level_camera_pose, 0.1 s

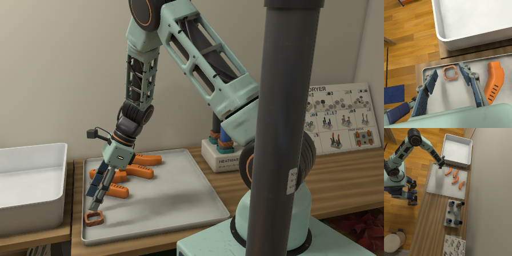R -274 523 820, -46 87 -18, -36 0 93, 66. Base. Camera 608, 0 35 94, 100 -1 0
R432631455454587482464500593066 B500500500

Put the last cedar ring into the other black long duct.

R432632455
